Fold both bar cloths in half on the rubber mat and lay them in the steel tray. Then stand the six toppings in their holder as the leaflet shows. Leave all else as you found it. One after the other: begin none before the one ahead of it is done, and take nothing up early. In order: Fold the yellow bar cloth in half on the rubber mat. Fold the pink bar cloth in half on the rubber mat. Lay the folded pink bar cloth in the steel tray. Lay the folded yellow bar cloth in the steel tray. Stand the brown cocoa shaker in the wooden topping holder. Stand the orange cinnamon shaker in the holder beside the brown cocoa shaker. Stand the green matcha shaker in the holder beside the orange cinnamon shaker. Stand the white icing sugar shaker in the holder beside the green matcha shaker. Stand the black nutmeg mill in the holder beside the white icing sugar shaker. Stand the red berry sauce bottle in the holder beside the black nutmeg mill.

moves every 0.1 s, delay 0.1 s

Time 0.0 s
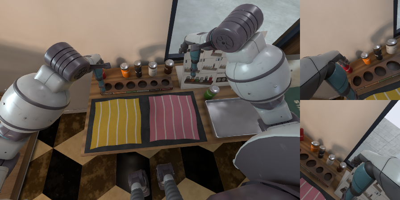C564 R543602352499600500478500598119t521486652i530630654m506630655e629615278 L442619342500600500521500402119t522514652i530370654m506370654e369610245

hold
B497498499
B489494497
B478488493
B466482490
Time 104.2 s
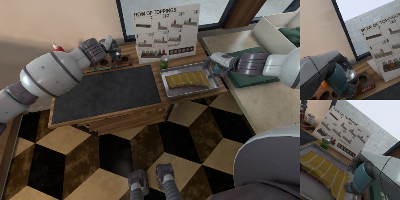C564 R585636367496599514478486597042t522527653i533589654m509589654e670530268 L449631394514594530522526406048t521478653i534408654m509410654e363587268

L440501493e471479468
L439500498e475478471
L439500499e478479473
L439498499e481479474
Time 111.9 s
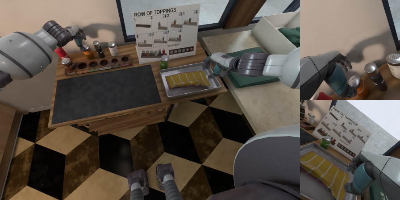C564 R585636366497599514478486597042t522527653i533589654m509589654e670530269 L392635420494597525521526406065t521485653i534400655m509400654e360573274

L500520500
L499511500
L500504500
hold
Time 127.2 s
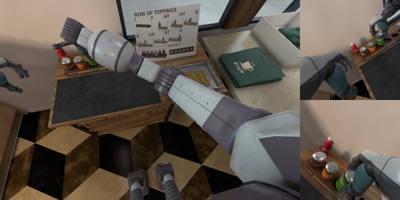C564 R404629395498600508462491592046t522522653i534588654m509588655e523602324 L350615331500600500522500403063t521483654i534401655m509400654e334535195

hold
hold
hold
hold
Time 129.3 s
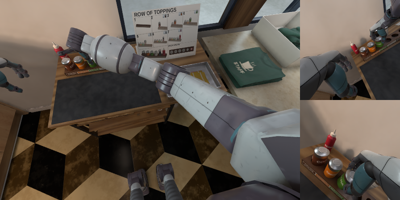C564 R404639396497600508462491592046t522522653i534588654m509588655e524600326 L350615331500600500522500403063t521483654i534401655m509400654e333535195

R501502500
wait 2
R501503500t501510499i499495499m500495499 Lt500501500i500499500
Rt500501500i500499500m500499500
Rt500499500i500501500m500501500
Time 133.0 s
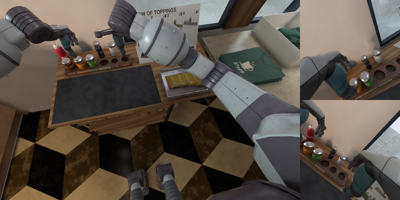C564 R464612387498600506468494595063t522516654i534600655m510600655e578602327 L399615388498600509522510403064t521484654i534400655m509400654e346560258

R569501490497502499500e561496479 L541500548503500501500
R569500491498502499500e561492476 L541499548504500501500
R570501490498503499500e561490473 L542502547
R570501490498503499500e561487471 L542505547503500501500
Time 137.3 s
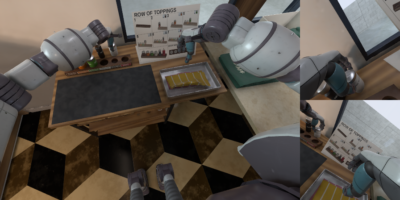C564 R545613376500600500478500598063t522516654i534600655m510600655e648581290 L435644428496598517522517404047t521476653i534409655m509409654e383580294

hold
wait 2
L500494499
L500485499e494491501
L497475493500503500500e485485496
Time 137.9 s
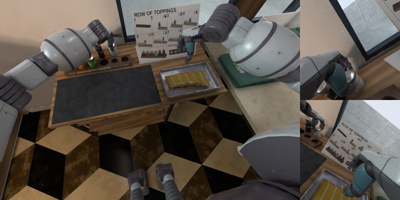C564 R545613376500600500478500598063t522516654i534600655m510600655e648581290 L435643427496599517522517404047t521477653i534409655m509410654e383580294

L492468483500507500500e474483487
L485472470500510500500e464484474
L481484460500514500500e458487464
L478495455500516500500e457488458
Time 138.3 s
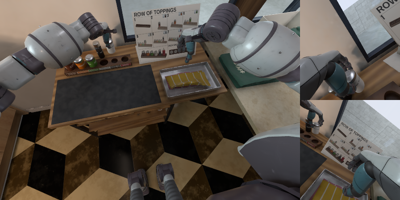C564 R545613376500600500478500597063t522516654i534600655m510600655e648581290 L432632421497598517515518403047t521477653i534409654m509410654e373574289

L478499455499516499500
L482499462499514499500
L486500470499511499500
L492501481499507499500
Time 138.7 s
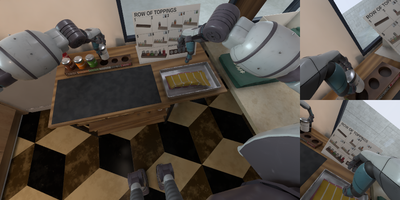C564 R545612376500600500478500597063t522516654i534600655m510600655e649581290 L424631405500598518494518402047t521477653i534409654m509410654e358570273

L496500491
hold
hold
hold
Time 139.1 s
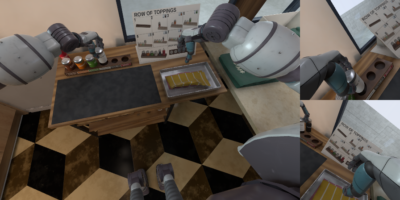C564 R545613376500600500478500598063t522516654i534600655m510600655e648581290 L422631399502598517488517402047t521477653i534409654m509410654e354568268

hold
L499501499
L499505498
L499510498
L500513499
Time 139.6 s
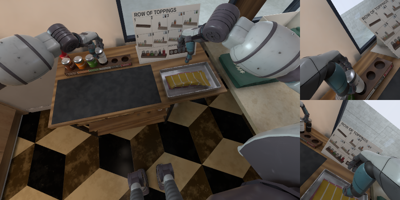C564 R545612376500600500478500598063t522516654i534600655m510600655e648581290 L422632399502599517488517402047t521477653i534409654m509410654e354569268

L500515500
L500516500e502505501
L500516500e502504501
L501512500
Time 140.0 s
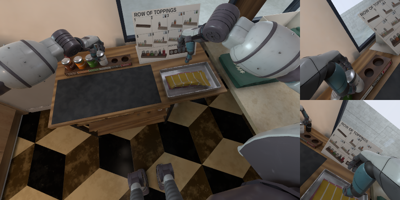C564 R545612376500600500478500598063t522516654i534600655m510600655e648581290 L422638399502599517488517402047t521477653i534409654m509410654e355571268

L501506500
L500502500
hold
hold
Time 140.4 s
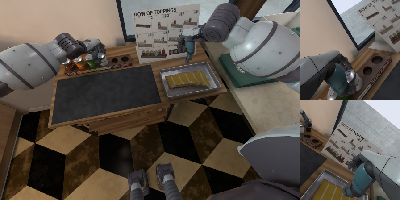C564 R545612376500600500478500598063t522516654i534600655m510600655e648581290 L422641399502599517488517402047t521476653i534409654m509410654e356572268

L500501500t502486498i499507499m500506499
Lt500495500i500502500m500502500
Lt500501500i500499500m500499500
hold
R500500500 Lt500501500
Lt500501500i500499500m500499500
Lt500503500i500497500m500497500
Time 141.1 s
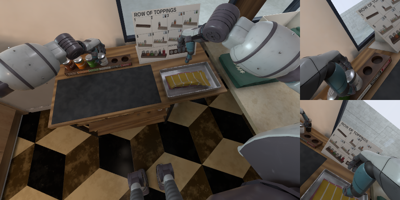C564 R545612376500600500478500598063t522516654i534600655m510600655e648581290 L422641399502599517488517402051t521478653i534407655m509408654e356572268

Lt500507500i500493500m500493500
Lt500505500
Lt501502500i500497500
hold
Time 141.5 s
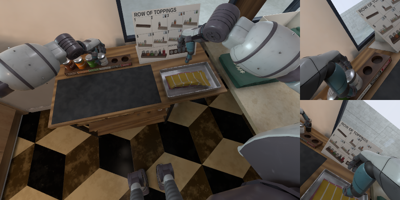C564 R545612376500600500478500597063t522516654i534600655m510600655e648581290 L422642399502599517488517402063t521484653i534401655m509401654e356572268

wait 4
L500499500
L500498500
L500490500
L500479500
L500465500
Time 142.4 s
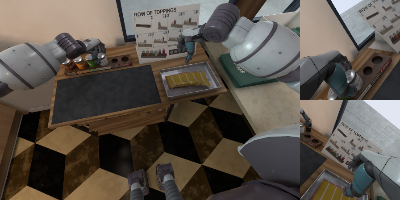C564 R545612376500600500478500598063t522516654i534600655m510600655e648581290 L422640399502599517488517402063t521484653i534401655m509401654e356572268

L499459502e494480503
L491464516498496500500e501480513
L484474532496493500500
L480488542495491500500
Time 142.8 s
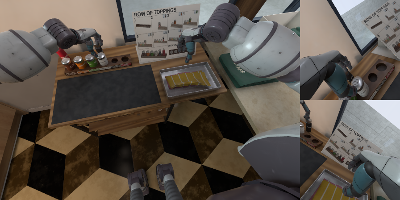C564 R545612376500600500478500598063t522516654i534600655m510600655e648581291 L421625401502599517490517402062t521484653i534401655m509401654e354565270

L480497542495490501500
L483500534496491501500
L487498525498494501500
L493499512499497500500e507496510
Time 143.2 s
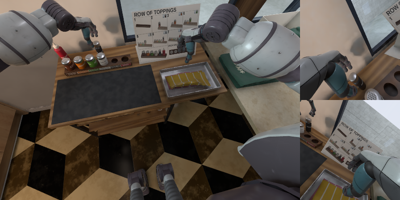C564 R545613376500600500478500598063t522516654i534600655m510600655e648581290 L413623416500600510502510400062t521483653i534401655m509401654e362563281

L497500504
hold
hold
hold
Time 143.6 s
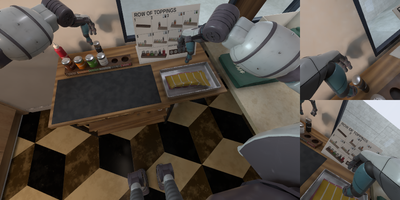C564 R545613376500600500478500598063t522516654i534600655m510600655e648581290 L411623420500600508505508400062t521483653i534401655m509401654e364562285

L503508502t500495500i500504500m500503500
L505516504t500496500i500501500m500501500
L505526503t500488499i499505500m500505499
L502529502t500498500i500503500m500502500
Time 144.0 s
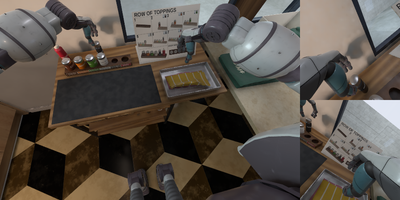C564 R545613376500600500478500598063t522516654i534600655m510600655e648581291 L412627421500600509505509400057t522480653i534403655m509402654e365564285

L499533500t500496500i500503500m500503500
L499530500t500503500e505511500
L500527499e504509500
L501520500
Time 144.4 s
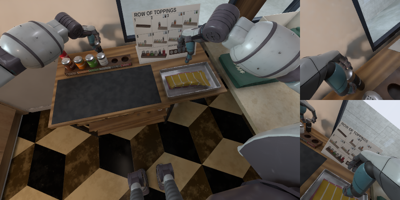C564 R545613376500600500478500598063t522516654i534600655m510600655e648581290 L412639421500600508505508400050t522476653i534406655m509406654e367569285

L500513500
hold
hold
hold
Lt500497500i500504500m500503500
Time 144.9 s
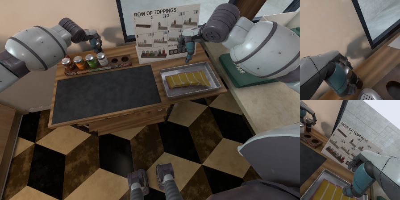C564 R545613376500600500478500598063t522516654i534600655m510600655e648581290 L412643421500600509505509400051t521478653i534406655m509406654e368571286

Lt500496500i500505500m500505500
Lt500496500i500505500
Lt500496500i500505500m500504500
Lt500497500i500505500m500504500
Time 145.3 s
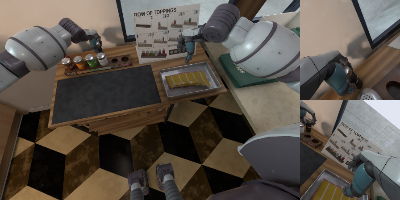C564 R545613376500600500478500598063t522516654i534600655m510600655e648581290 L412643421500600509505509400043t522474653i534411655m509410654e368571285

Lt500497500i500505500m500504500
Lt500501500i500501500m500504500
Lm500504500
Lm500504500
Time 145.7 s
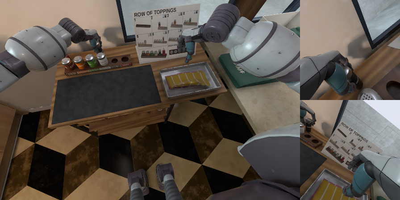C564 R545613376500600500478500598063t522516654i534600655m510600655e648581290 L412643421500600509505509400038t521473653i534414655m509415654e368571286

Li500501500m500499500
Lt500493499i500504499m500501499
Lt500488499i499506499m500503499
Lt500492499i499504499m500503499
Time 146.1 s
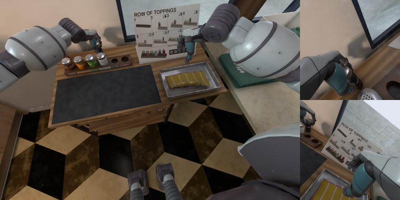C564 R545613376500600500478500598063t522516654i534600655m510600655e648581290 L412643421500600509505509400036t521472653i534416655m509416654e368571286

Lt501492499i499505499m500504499
Lt501490498i499507498m500505498
hold
Lt501487497i499508498m500506498
hold
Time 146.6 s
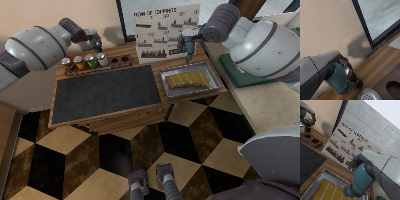C564 R545613376500600500478500598063t522516654i534600655m510600655e648581290 L412643421500600509505509400035t521472653i533416654m509417654e368571285

Lm500506499
Lt501486498i499508499
L500494500t501486497
L500484500t501485497i499509498m499507498
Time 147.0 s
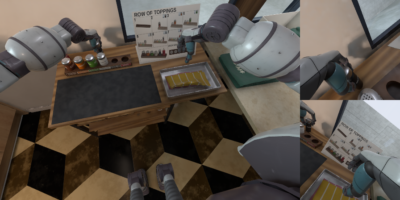C564 R545613376500600500478500598063t522516654i534600655m510600655e648581290 L412643421500600509505509400034t521471653i534416655m509417654e368571285

L500469500
L501456499t501484497e492480501
L507450496t502482496i499510497m500508497e491477501
L514450491e492478500
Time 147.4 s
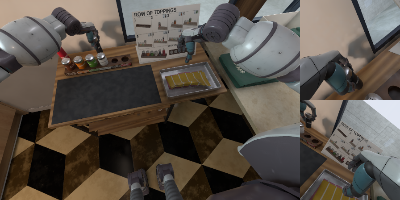C564 R545613376500600500478500597063t522516654i534600655m510600655e648581290 L413630421500600509505509401034t521471653i534417655m508418654e366567285

L525460484e494486499
L536472478i499509498e496492499
L543490473e499501500
L545502472e502506501
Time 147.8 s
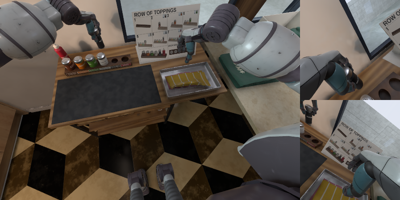C564 R545613376500600500478500597063t522516654i534600655m510600655e648581290 L424616414500600509505509401034t522471653i534417655m509418654e363561285

L540515475e505511501
L532530481e508517501
L520536488e508519500
L509534494e506517499
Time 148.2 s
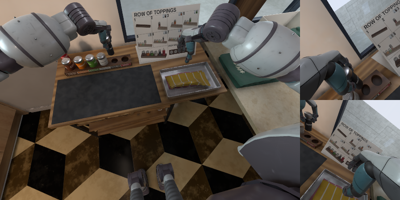C564 R545612376500600500478500598063t522516654i534600655m510600655e648581291 L439623405500600509505509401034t522471653i534417655m509418654e364565285

L502521499e503510499
L500510500
hold
hold
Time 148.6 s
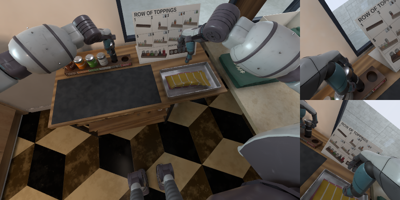C564 R545612376500600500478500597063t522516654i534600655m510600655e648581290 L440631404500600509505509400034t522471653i534417655m509418654e366570284

hold
hold
L498502499
L498505498
L498509498
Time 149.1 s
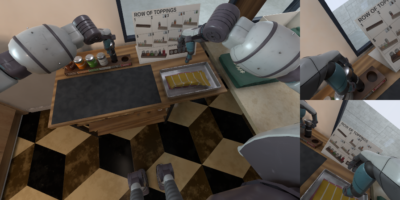C564 R545612376500600500478500598063t522516654i534600655m510600655e648581290 L440631404500600509505509400034t522471653i534417655m509418654e366570284

L499513499
L500516500
L501517500
L500515500
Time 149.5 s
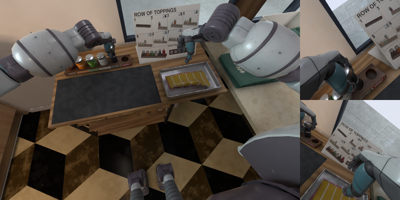C564 R545612376500600500478500598063t522516654i534600655m510600655e648581290 L439636403500600509505509400034t522471653i534417655m509418654e367572283

L500513500
L500508500
hold
hold
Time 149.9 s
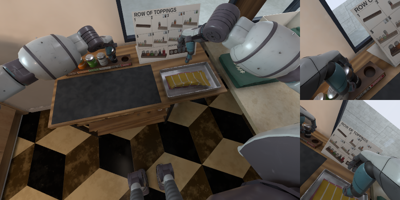C564 R545612376500600500478500598063t522516654i534600655m510600655e648581290 L439641403500600509505509400033t522471653i534417655m509418654e368575283

hold
Lt500487497i499507498m500505498
Lt500495499i500502499m500502499
Lt500501500i500499500m500499500
hold
Lt500501500
Lt500501500i500499500m500499500
Lt500503500i500497500m500497500
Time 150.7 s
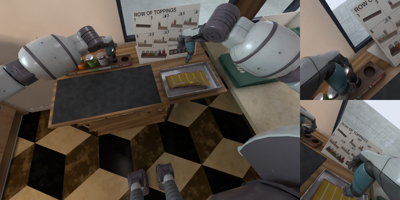C564 R545612376500600500478500598063t522516654i534600655m510600655e648581290 L439641403500600509505509400037t521473653i534415655m509416654e368575283

Lt500507500i500492500m500491500
Lt500508500i499490500m500488500
Li499492500m500490500
hold
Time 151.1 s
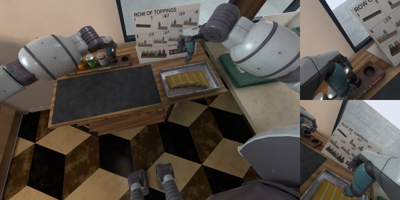C564 R545612376500600500478500598063t522516654i534600655m510600655e648581290 L439641403500600509505509400054t521480653i534406655m509406654e368575283

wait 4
Lt500499500
hold
hold
L500498500
L500489500e498491502
L500476500
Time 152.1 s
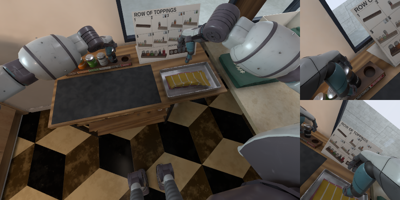C564 R545612376500600500478500598063t522516654i534600655m510600655e648581290 L439641403500600509505509400058t521481653i533403655m509403654e368575283

L498461500
L494453499
L481449501500499500500e486474497
L466455502500498500500e483473492
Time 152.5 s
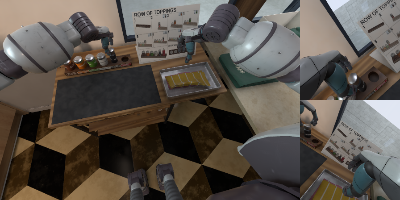C564 R545613376500600500478500597063t522516654i534600655m510600655e648581290 L438625403500600509505509401058t521481653i533403655m509403654e365569283

L451471503499497500500e481479485
L442485504499496500500e481486481
L437496504500496500500e482491479
L437498504500496500500e483493479
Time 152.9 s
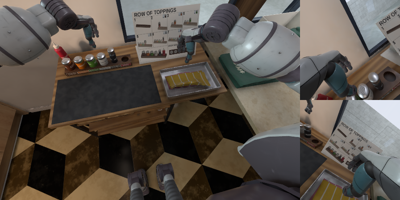C564 R545613376500600500478500597063t522516654i534600655m510600655e648581290 L418614405499600508510508401058t521481653i533403655m509403654e358560278

L438499504500497500500e486493480
L438501504500497500500e488494483
L437500504501496500500e489494484
L437501503500496500500e491496487
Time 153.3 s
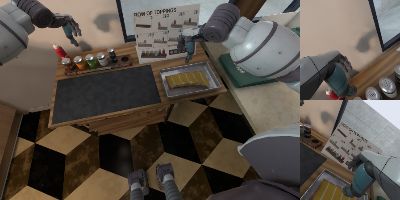C564 R545612376500600500478500598063t522516654i534600655m510600655e648581290 L392614406499600508514509401058t521481653i533403655m509403654e352557270

R500500500 L437500504500496500500e492494488
L439499504500497500500
L442500504500497501500
L447500503501497501500
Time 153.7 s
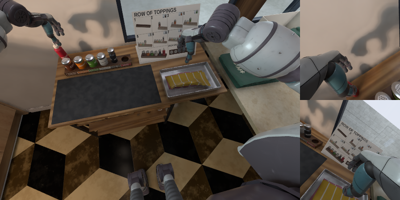C564 R545613376500600500478500597063t522516654i534600655m510600655e648581290 L367614408499600508519508402058t521481653i533403655m509403654e349555265

L458500503501497500500
L469500502
L484500501500499501500
L495500500500499501500
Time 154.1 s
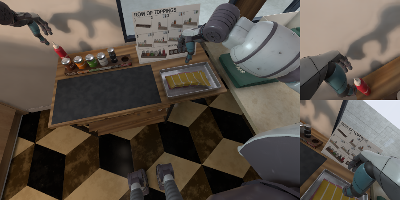C564 R545612376500600500478500598063t522516654i534600655m510600655e649581290 L351614409499600508522508403058t521481653i533403655m509403654e348555264

hold
hold
L500500500
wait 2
L504508501
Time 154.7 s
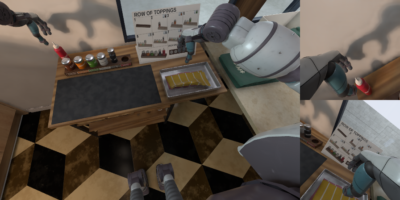C564 R545613376500600500478500598063t522516654i534600655m510600655e648581290 L351614409498600508522509403058t521481653i533403655m509403654e348555264

L508518502e503504503
L507529502e504508504
L502532502e504510503
L500536500
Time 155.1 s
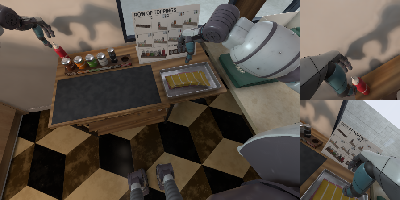C564 R545613376500600500478500598063t522516654i534600655m510600655e648581290 L353620409498600508522509403058t521481653i533403655m509402654e349557265

L500535500
L500530500
L500524500
L500514500
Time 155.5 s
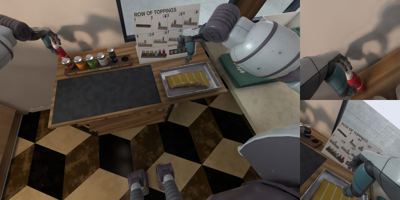C564 R545612376500600500478500598063t522516654i534600655m510600655e649581290 L353633409498600508522508403058t521481653i533403655m509403654e351562266

hold
hold
hold
Lt500496500i500504500m500503500
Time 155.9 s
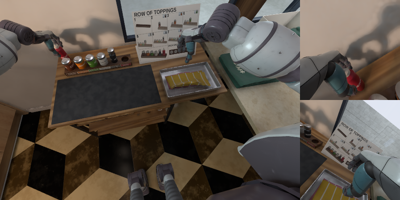C564 R545612376500600500478500598063t522516654i534600655m510600655e648581290 L353638409498600508522509403058t521481653i533403655m509403654e352564266

Lt500495500i500505500m500505500
Lt500495500i500505500
Lt500496500i500505500m500505500
Lt500496500i501500500m500505500
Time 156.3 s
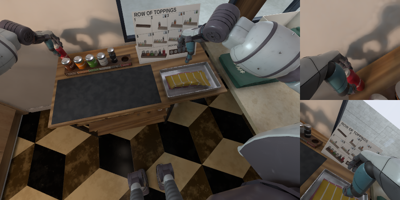C564 R545612376500600500478500598063t522516654i534600655m510600655e648581290 L353638409498600508522509403048t521476653i533408655m509407654e352564266

Li500499500m500505500
Lt500496500m500499500
Lt500498500i500503500m500501500
Lt500492499i500506499m500505499
